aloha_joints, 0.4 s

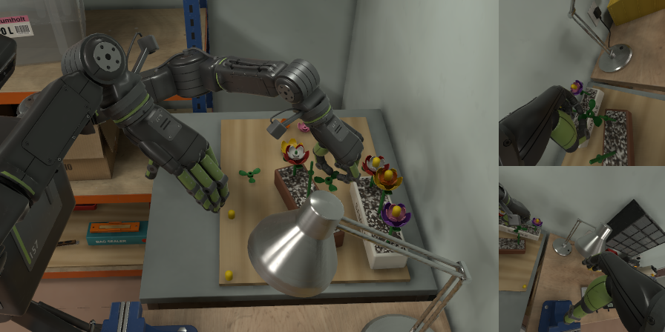R joints 146 20 -95 91 -74 100 -98, 401 -50 396, 0 0 -100, 97 -25 0, 96, tips 15 -12 123, 21 106 124, 4 106 125, -13 107 122, -28 104 102. L joints 95 33 -71 69 75 -77 6, 641 191 194, 3 11 -99, -89 46 2, 2, tips 17 -33 107, 19 -58 108, 6 -44 68, -10 -41 60, -22 -41 55. Torso joints 379. Base. Camera 567 -610 998, -9 71 -70, 99 13 0
[1.654, 0.575, -1.240, 1.213, 1.314, -1.343, 0.107, 0.03, 0.017, -0.033, 0.107, 0.019, -0.058, 0.108, 0.006, -0.044, 0.068, -0.010, -0.041, 0.060, -0.022, -0.041, 0.055, 2.556, 0.353, -1.654, 1.595, -1.292, 1.743, -1.704, 1.00, 0.015, -0.012, 0.123, 0.021, 0.106, 0.124, 0.004, 0.106, 0.125, -0.013, 0.107, 0.122, -0.028, 0.104, 0.102, 0.379, 0.000, 0.000, 0.000]

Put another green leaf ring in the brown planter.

[1.614, 0.550, -1.220, 1.120, 1.375, -1.364, 0.090, 0.00, 0.017, -0.036, 0.105, 0.019, -0.053, 0.105, 0.006, -0.044, 0.068, -0.010, -0.041, 0.060, -0.020, -0.040, 0.054, 2.557, 0.353, -1.653, 1.595, -1.292, 1.743, -1.704, 1.00, 0.015, -0.012, 0.123, 0.021, 0.106, 0.124, 0.004, 0.106, 0.125, -0.013, 0.107, 0.122, -0.028, 0.104, 0.102, 0.379, 0.000, 0.000, 0.000]
